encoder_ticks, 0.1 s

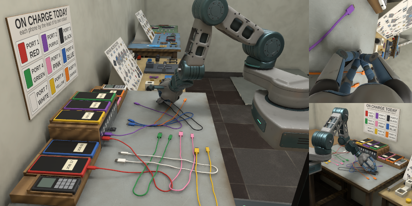R joints 61 -82 53 123 51 -2 137, 524 -273 32, 36 -69 -63, -55 -70 46, 10, tips 0 -19 159, 9 0 159, 0 10 159, -13 0 159. Torso joints 593. Base. Camera 432 862 530, 11 -90 -42, -99 -12 0
2737,1116,2651,3443,2623,2025,3603,10,0,-19,159,9,0,159,0,10,159,-13,0,159,593,0,0,2048

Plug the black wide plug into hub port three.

2737,1115,2613,3459,2623,2039,3586,0,0,7,143,-27,0,131,0,-25,131,23,0,132,593,0,0,2048
